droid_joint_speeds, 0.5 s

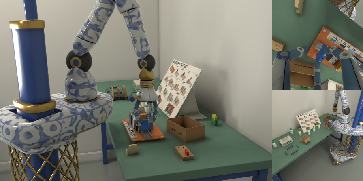R joints 52 24 -9 139 9 17 -124, 208 -262 91, -1 -2 -100, 57 82 -2, 49, tips 0 -40 147, 26 14 147, -25 14 147. Torso joints 547. Base. Camera -689 -1045 516, 71 67 -24, 68 -73 -2

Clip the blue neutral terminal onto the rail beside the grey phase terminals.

[0.00, 0.05, 0.13, 0.06, 0.09, -0.09, 0.03, 0.76, 0.000, 0.000, 0.000, 0.000, 0.000, 0.000, 0.000, 0.000, 0.000, 0.000, 0.000, 0.000, 0.000]
